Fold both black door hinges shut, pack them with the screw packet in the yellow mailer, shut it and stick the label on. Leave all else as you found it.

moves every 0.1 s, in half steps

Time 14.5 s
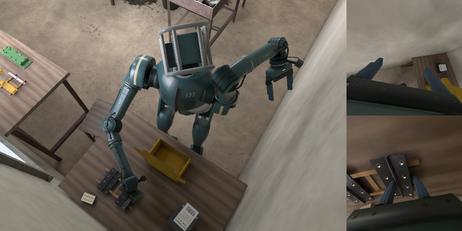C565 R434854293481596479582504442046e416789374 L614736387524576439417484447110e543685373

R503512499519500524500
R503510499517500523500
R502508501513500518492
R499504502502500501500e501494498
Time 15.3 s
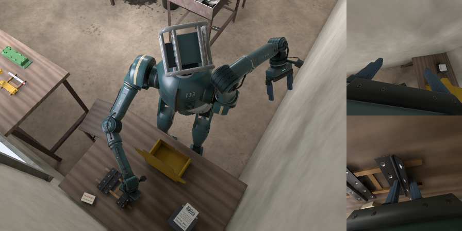C565 R433854294482596479582502442022e416787373 L614736387524576439417484447110e543685373

R489502508482500474490
R490502506483500477492
R490504506488500480500
R494504503493500487500
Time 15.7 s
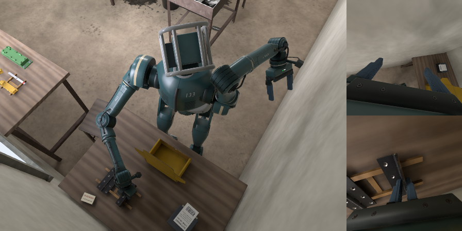C565 R432853295497595468581483443012e407790381 L614736387524576440417484447110e543685373

hold
hold
R499496502497500496512
R499486502495500493524
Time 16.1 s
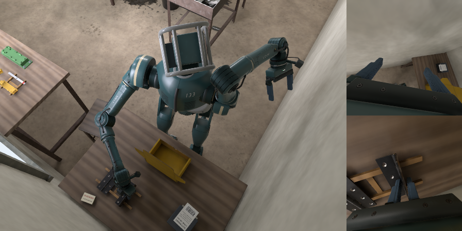C565 R432852295499594467580481444021e405790383 L614737387524576440417484447110e543685373

R496484503492500489500
R496486503490500485523
R494490503489500483500
R491490504487500482517
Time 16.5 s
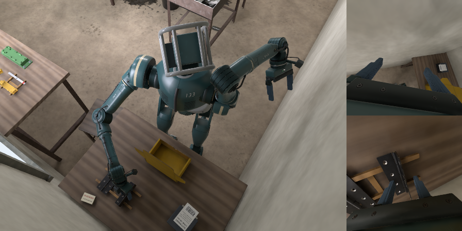C565 R431850296510591460577468445053e401791388 L614736387524576440417484447110e543685373

R490490506487500482500
R492488507487500482515
R493488505486500483500
R493490505488500484500
